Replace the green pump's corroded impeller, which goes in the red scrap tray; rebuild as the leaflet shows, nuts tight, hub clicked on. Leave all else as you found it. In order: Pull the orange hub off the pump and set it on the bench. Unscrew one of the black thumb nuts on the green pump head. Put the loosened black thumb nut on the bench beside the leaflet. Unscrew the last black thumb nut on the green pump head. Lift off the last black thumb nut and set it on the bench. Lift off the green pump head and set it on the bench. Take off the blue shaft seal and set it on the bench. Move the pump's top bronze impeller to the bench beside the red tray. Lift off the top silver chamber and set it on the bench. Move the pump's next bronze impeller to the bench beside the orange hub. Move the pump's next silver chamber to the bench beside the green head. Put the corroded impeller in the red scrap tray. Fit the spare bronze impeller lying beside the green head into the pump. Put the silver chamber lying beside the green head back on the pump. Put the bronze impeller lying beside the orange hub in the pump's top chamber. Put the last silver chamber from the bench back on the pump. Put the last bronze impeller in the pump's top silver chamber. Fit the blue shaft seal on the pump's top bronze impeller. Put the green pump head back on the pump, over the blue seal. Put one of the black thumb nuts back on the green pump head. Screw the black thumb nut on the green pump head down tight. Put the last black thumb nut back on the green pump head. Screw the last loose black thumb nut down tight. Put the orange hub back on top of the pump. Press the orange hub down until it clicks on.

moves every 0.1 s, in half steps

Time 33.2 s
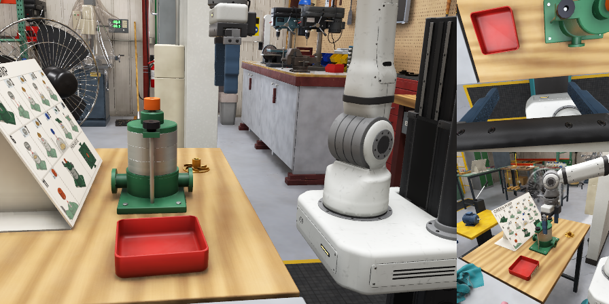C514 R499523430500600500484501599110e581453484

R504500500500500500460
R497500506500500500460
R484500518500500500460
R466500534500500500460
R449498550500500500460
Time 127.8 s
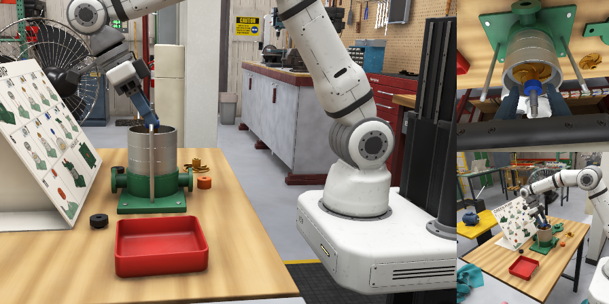C514 R464545462550586508484500599044e529467474

hold
R502500502500500500460
R502500502500500500460
R502502502500500500460
R504500500498500500464
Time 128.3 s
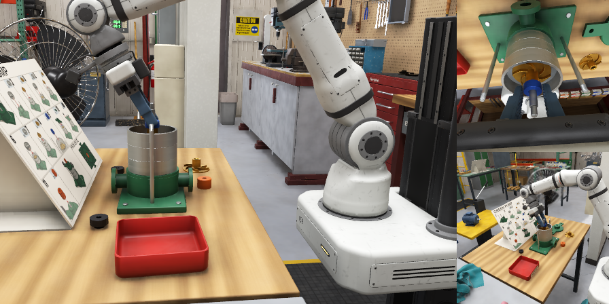C514 R464545462550586508484500599029e529467474

hold
hold
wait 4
R504486500
R502470500
R502442502
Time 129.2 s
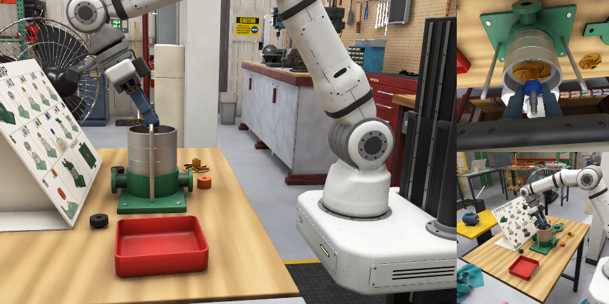C514 R464543462550586507484501599028e529467474

R502424500
R502414500500498500500
R504424496502494500500
R505454489502486500500
R506488483500476500500
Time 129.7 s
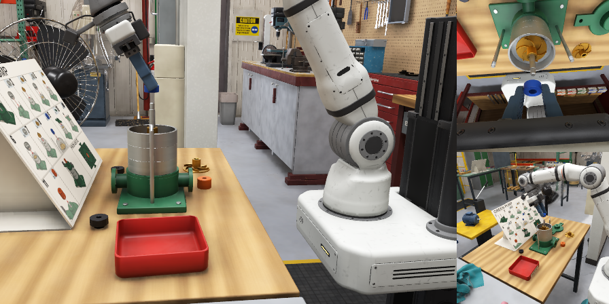C514 R464526461549587510480500598028e532465474

R508510479500466500500
R509516475500462500500
R511514473500460500500
R509512473500460500500
R509510473500460500500
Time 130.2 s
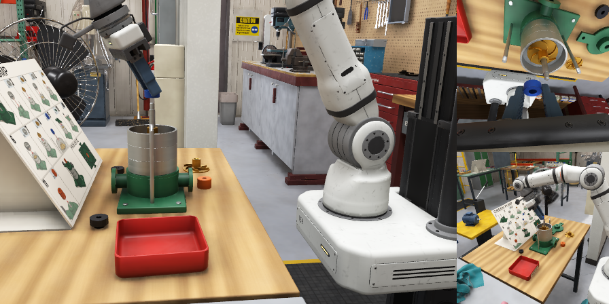C514 R465529455543587525450500587028e534465469

R509510471500460500500
R507510471500460500500
R507508471500460500500
R507508471500460500500
R505508471500458500500
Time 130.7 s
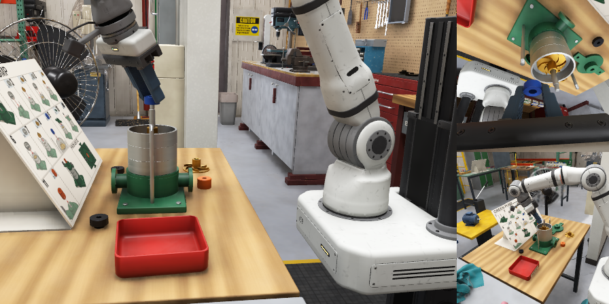C514 R466531448532586538423500564028e537464464

R507508471500458500500
R507510471498460500500
R507510471498460502500
R504508469500460502500
R504512469500460500500
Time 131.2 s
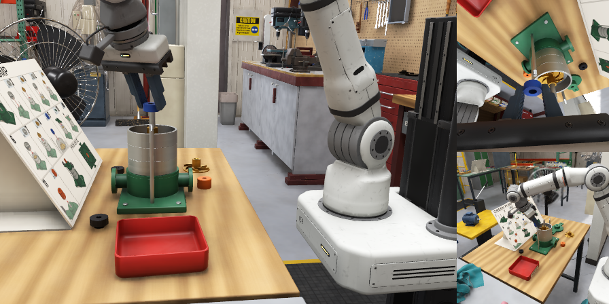C514 R467533440517587547406500533028e542463461

R504516469500460500500
R506528469500460500500
R506540467500460500500
R504566469500462500500
R503588473500466500500
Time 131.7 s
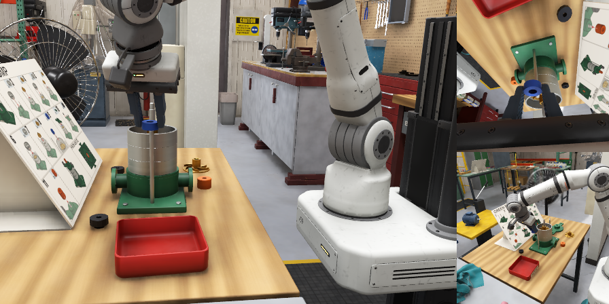C514 R467541432500587550400500500028e545462457

R506604479500474500500
R504610485498482500500
R503612492498490500500
R504608496498494500500
R504600498
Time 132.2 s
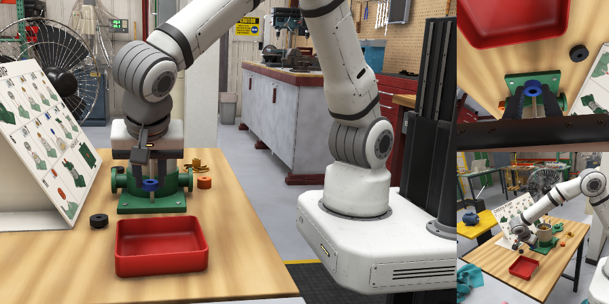C514 R468568429493587549401501485028e539467451

R502586500
R502560500
R502536500
hold
R504504502
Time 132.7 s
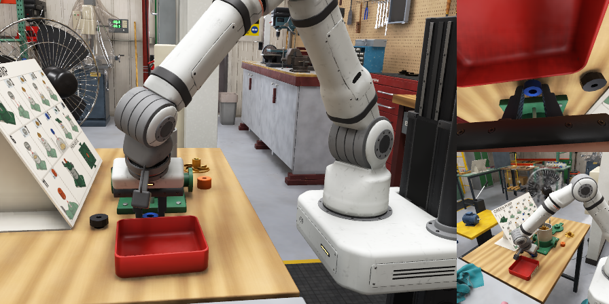C514 R468581429493587549401500484028e534471447

hold
hold
R504504502500500500516
hold
hold
hold
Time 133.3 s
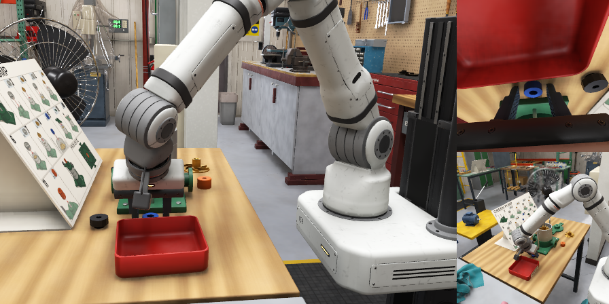C514 R468582429493587549401500484044e534471447

hold
hold
R502488500
R502466500
R502436500500500500492
R502412502500502502500
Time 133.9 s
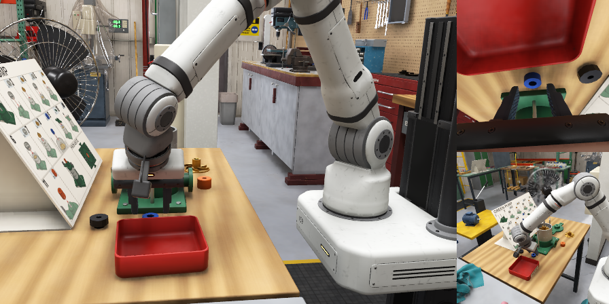C514 R468578429493587549401501484044e536469449

R502396504500506502500
R503390508500510500500
R502390514500516500500
R501394522502526500500
R501408528502532500500
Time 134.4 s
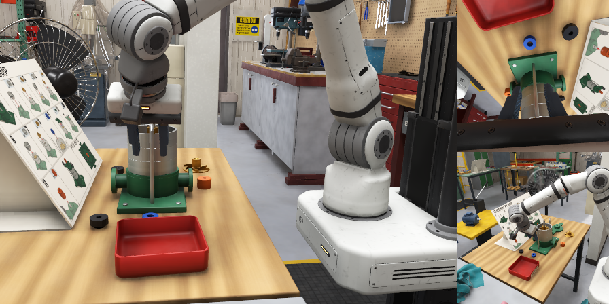C514 R468549431498587549400500495036e544463456

R501428530500538500500
R502450532500540500500
R500468532500542500500
R500480532502540500500
R500484532502540500500
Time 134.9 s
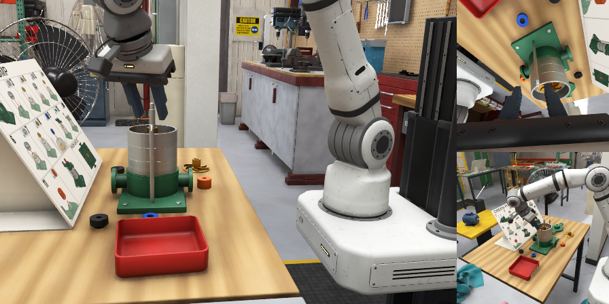C514 R467536439514587547404500529036e542463460

R502484532500540500500
R502486532500542500500
R501486530500542500500
R499486530500542500500
R499484530500540500500
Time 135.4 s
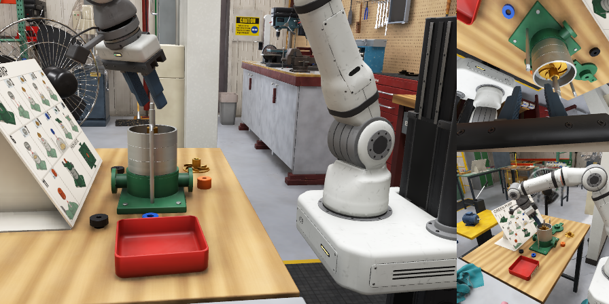C514 R466533446529587540418500558036e537464464

R499484530500540500500
R499486528500540500500
R499486530500540500500
R499486530500540500500
R499484528500542500500
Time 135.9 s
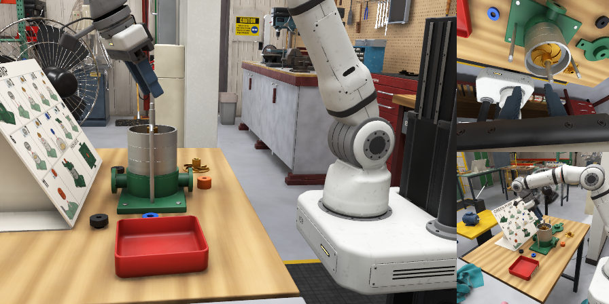C514 R465528454542587526446500584036e534465468

R499486528502542500500
R497486529500540500500
R499490526500538500500
R499498524500534500500
R500524518500524500500
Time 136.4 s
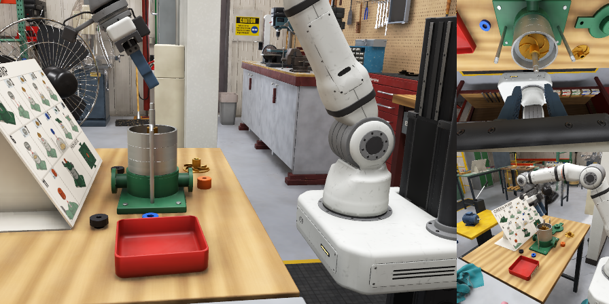C514 R464525460549587511478500598036e532465474

R501558510500514500500
R502584504
R502596502
R502588502
R504568500
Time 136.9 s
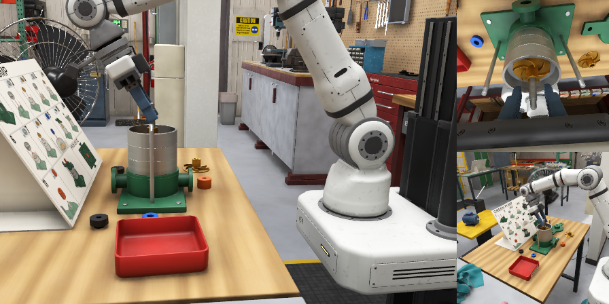C514 R464544462550586508484500599036e529467474

R504538500
R504516500
hold
hold
R502500502500500500464
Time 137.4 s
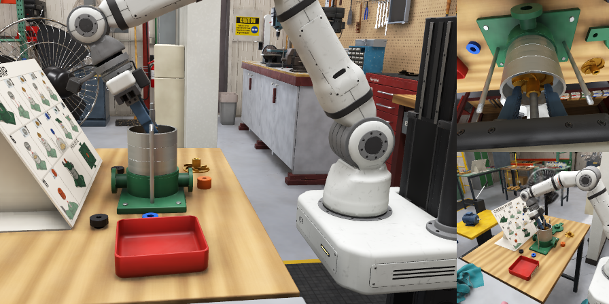C514 R464549462550586508484500599036e527468474

hold
hold
hold
hold
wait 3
R504480500
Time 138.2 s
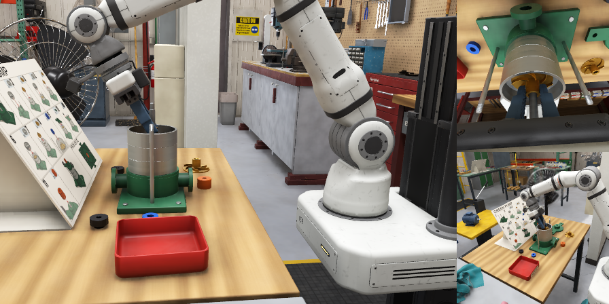C514 R463549462550586508484500599021e527468474

R502458500
R502434500
R502420502
R504412500
R504414500
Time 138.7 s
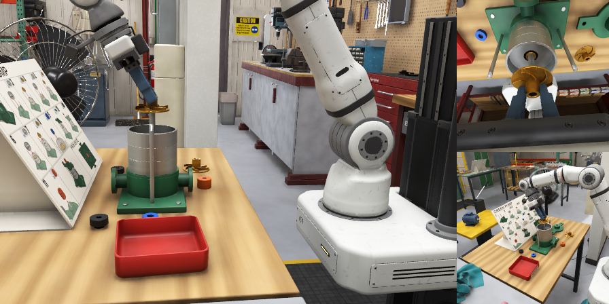C514 R463531462549587508484500599021e531466474

R509424493
R518440484
R532472466
R542504449
R553534433500500500500
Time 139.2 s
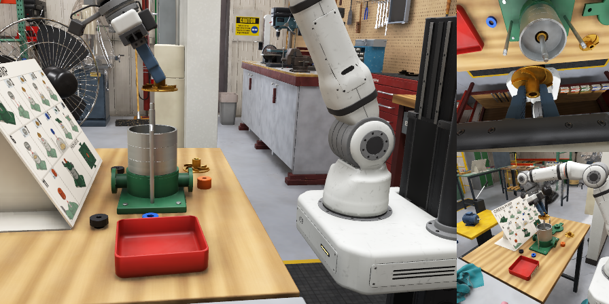C514 R469523454550586508484500599021e536463473

R562550424
R567558420
R567560420
R565560420
R565560420
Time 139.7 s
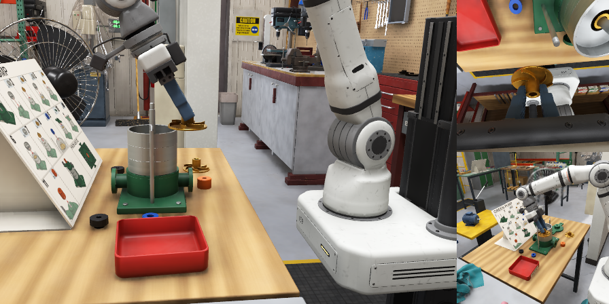C514 R485538434550586508484500599021e544460468

R565558420
R565558420
R565558420
R565560420
R561564422
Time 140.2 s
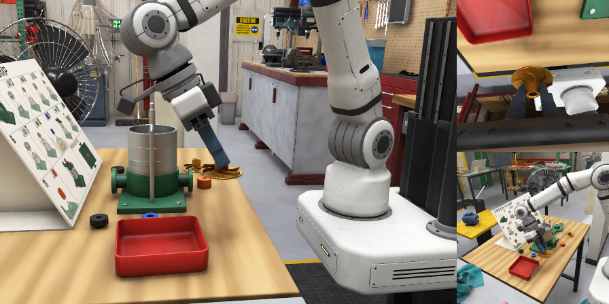C514 R501552415550586508484500599021e547461461

R558570429
R547582440
R535590456
R521590473
R511580489
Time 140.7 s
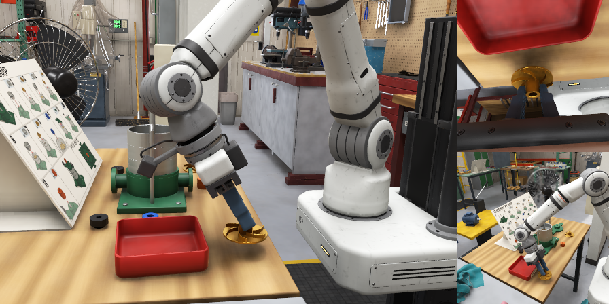C514 R510573403550586508484500599021e543465450

R506556497
R502532500
R502512502
hold
R502506502
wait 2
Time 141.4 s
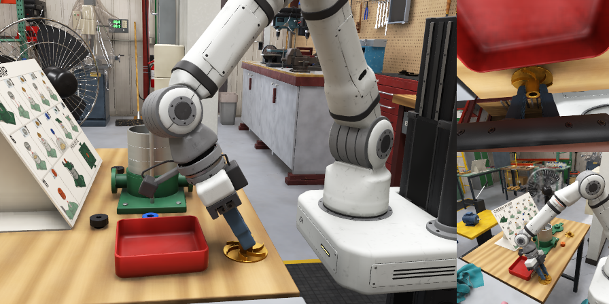C514 R511579403550586508484500599021e540468448

R502506502500500502515
hold
hold
hold
R502488500
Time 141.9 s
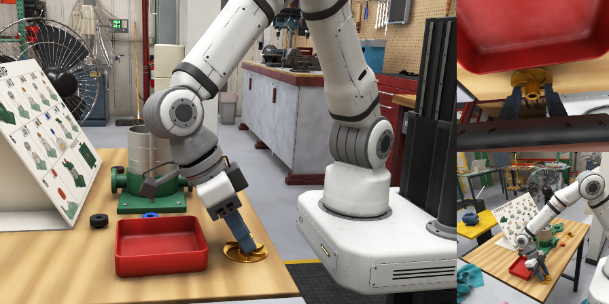C514 R511580403549587508484500599036e540468448

R502466500
R500442504
R493424513
R479422531500500500540
R460430553500500500540
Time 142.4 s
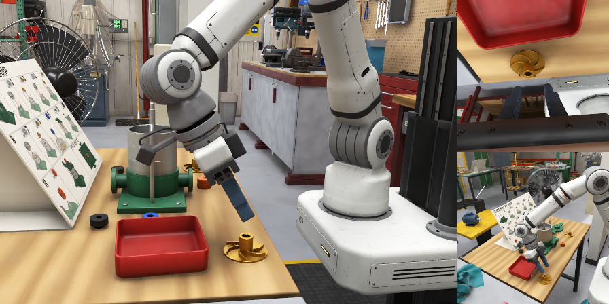C514 R508565405549587508484500599037e545463453

R448440571500500498540
R441444579500500500540
R441446581500500500540
R441444581502500500540
R441446581502500500535
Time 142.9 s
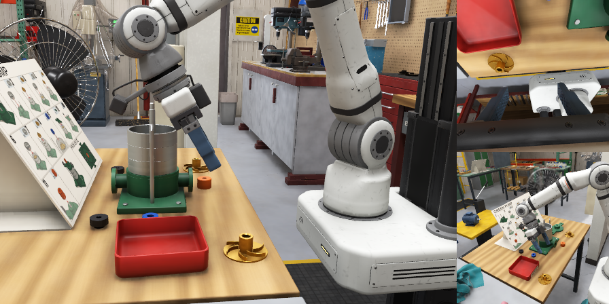C514 R494551424549587507485501599082e544461463

R441444581
R441444581
R441444579
R441446579
R441446581
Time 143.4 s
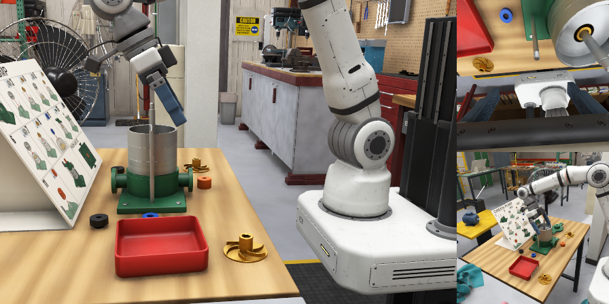C514 R479538442549587507485500599108e540461470

R443448579
R446452573
R457468559
R471496544
R483532526
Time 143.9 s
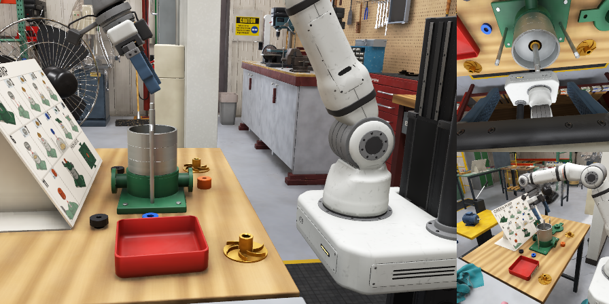C514 R465527460549587507485500599108e533464474

R493566513
R500588504
R504594500
R504582500
R502562500
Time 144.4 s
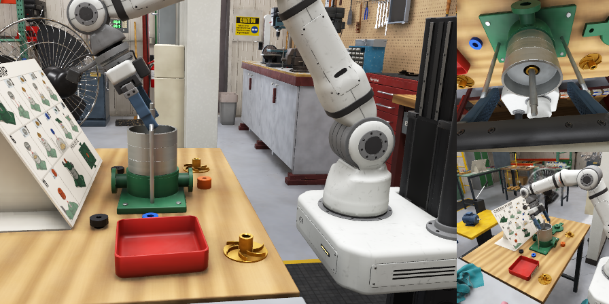C514 R464544462550587508484500599108e528467474

R502536500
R504516500
hold
hold
R502500500500500500460
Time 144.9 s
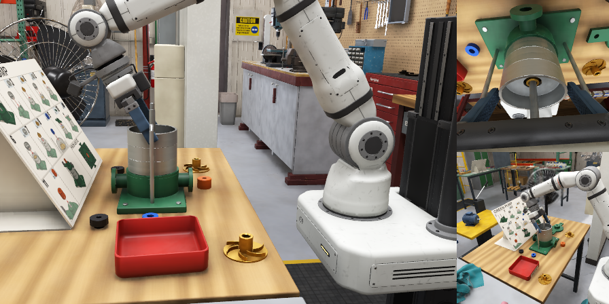C514 R464551462549587508484500599108e527468474

R502502500500500500460
R502502502500500500460
R504500502500500500460
R504500502500500500490
R504500502500500500490
R504500500500500500490
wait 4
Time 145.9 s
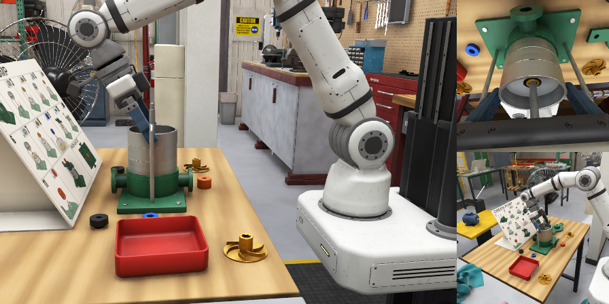C514 R464551462549587508484500599100e527468474

R502480500
R502458500
R504432502
R504418502
R502410500
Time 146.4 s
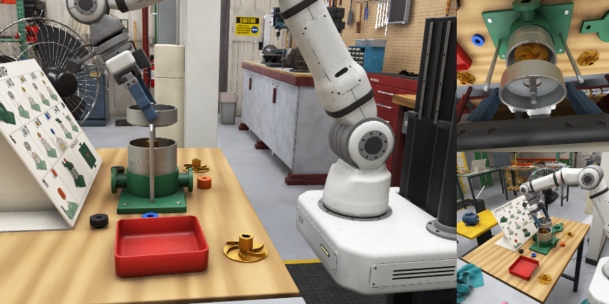C514 R464538462549587508484500599100e530466474

R502410500
R508418497
R515426492
R532452480
R548482466
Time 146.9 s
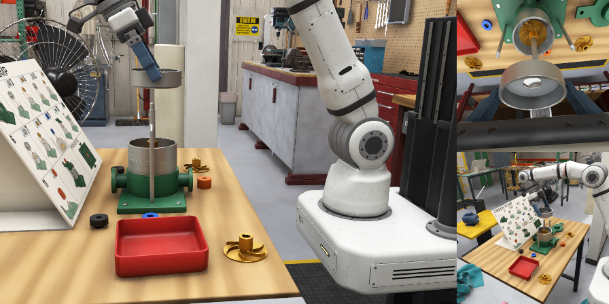C514 R467521459549587508484500599100e535464474

R567516452
R578536445
R584552442
R582558442
R576564445
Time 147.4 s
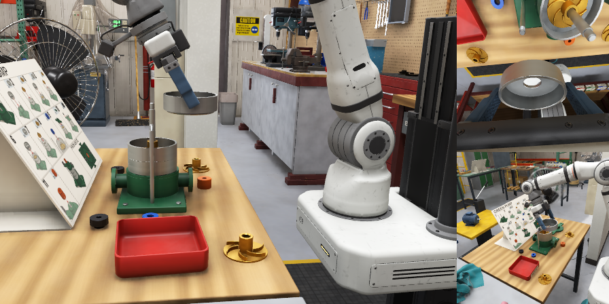C514 R486532445549587508484500599100e548458472

R568570448
R561580455
R554586462
R545592469
R537596476
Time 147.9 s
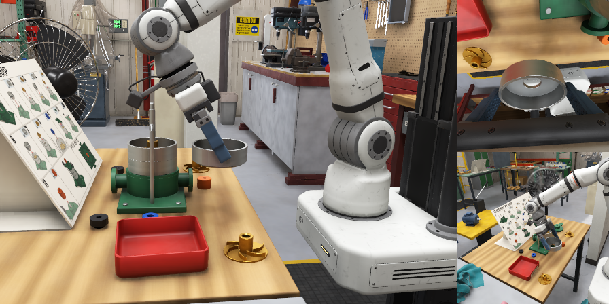C514 R500554435549587508484500599100e551458469

R528600481
R519600488
R511590493
R506576497
R504550500
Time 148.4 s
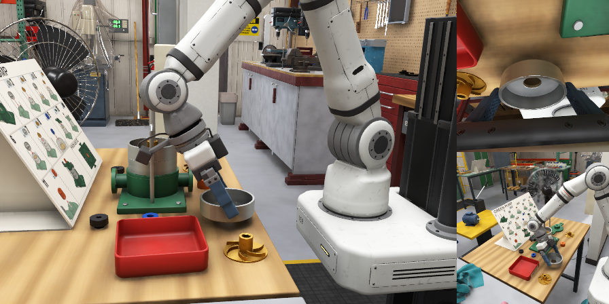C514 R503575433550586508484500599100e541462463

R502528500
R502510500
hold
hold
R504504502500500500510
hold
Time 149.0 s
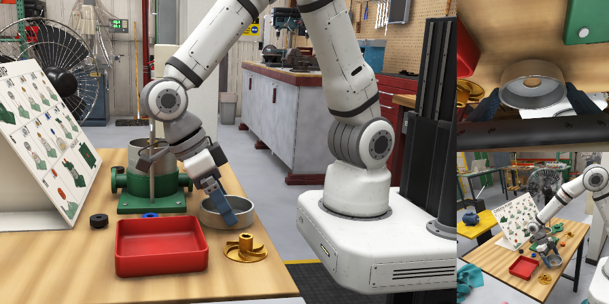C514 R503579433549587508484500599100e539463462

hold
hold
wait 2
R502490500
R502468500
R502442500
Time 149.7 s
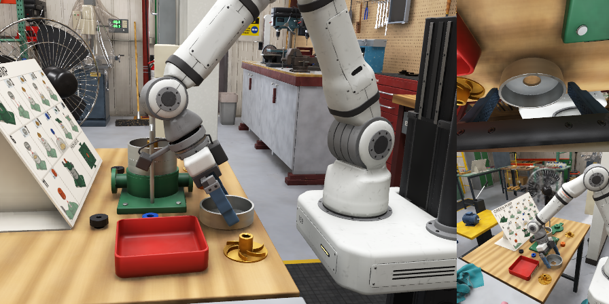C514 R503577433550586508485500599110e541463462

R500418500
R495404505500500500460
R487398512500500500460
R473404523500500500460
R456412535500500500460
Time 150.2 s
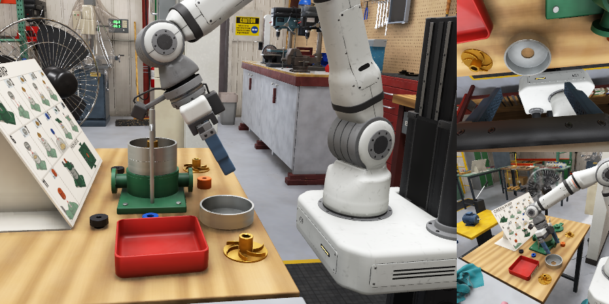C514 R501556434549587508485500599099e550458468

R441424547500498500460
R430436554500500500460
R425444561500500500460
R419450564
R419452564
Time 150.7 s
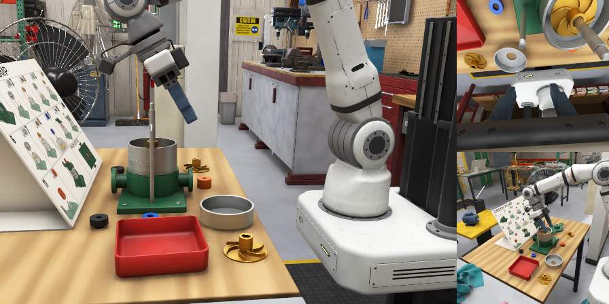C514 R482537448549587507485501599049e545460472

R421454562
R430460556
R443470547
R464492532
R480522518
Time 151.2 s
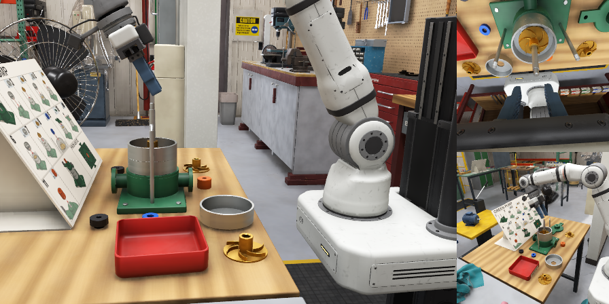C514 R465529461549587507484501599036e533464475

R495554507
R500582502
R502594500
R502598500
R502584500
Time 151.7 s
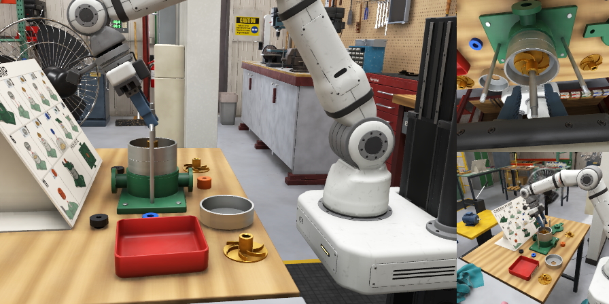C514 R464547462549587508484500599036e528467474

R504560500
R504534502
R504514502
R502504502500500500500
R502500500
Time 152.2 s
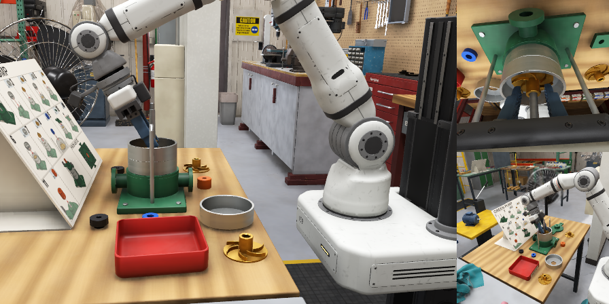C514 R464556462549587508484500599036e526469474

R502500500500500500464
hold
hold
hold
hold
